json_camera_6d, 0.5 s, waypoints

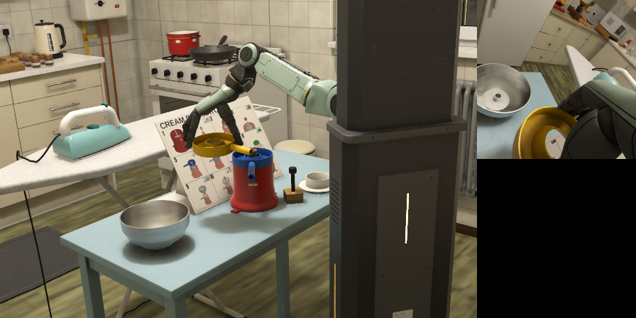R -71 -47 1676, 4 95 32, -100 1 10, 115, tips 19 -18 146, 27 127 148, 5 124 150, -16 120 145. Base. Camera 723, -5 -95 -32
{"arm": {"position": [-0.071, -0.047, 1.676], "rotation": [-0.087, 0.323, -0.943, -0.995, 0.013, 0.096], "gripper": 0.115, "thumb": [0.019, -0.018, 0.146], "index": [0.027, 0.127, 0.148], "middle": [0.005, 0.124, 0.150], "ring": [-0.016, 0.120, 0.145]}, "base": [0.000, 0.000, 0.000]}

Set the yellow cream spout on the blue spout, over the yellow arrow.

{"arm": {"position": [0.014, -0.062, 1.758], "rotation": [0.484, 0.253, -0.838, -0.873, 0.198, -0.445], "gripper": 0.109, "thumb": [0.019, 0.001, 0.150], "index": [0.027, 0.117, 0.151], "middle": [0.007, 0.118, 0.151], "ring": [-0.016, 0.119, 0.145]}, "base": [0.000, 0.000, 0.000]}
